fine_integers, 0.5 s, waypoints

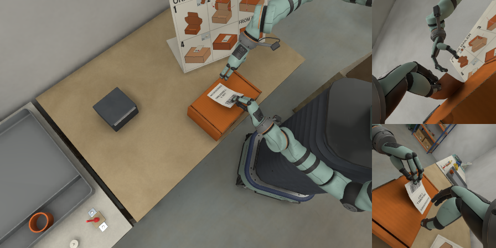R 521 -50 161, 3 -2 -100, 47 88 0, 46, tips 13 10 104, 18 69 105, 4 69 105. L 477 37 128, 81 -36 -47, -42 22 -88, 0, tips 13 -35 103, 19 -43 105, 3 -44 105. Base. Camera 582 439 858, 5 -34 -94, -96 -28 5
52146,-4976,16082,7494,30183,-188,4584,1278,1008,10432,1757,6853,10528,357,6852,10525,47701,3689,12773,-12221,19379,-11421,0,1313,-3532,10339,1864,-4328,10479,343,-4396,10515,0,0,0

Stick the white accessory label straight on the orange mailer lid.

52166,-4971,16063,7497,30177,-179,4599,1283,989,10432,1751,6783,10530,359,6861,10527,46900,4288,10773,-12225,19393,-11424,21,1484,-4739,9837,1673,-3459,10052,379,-4038,10353,-2,-13,4
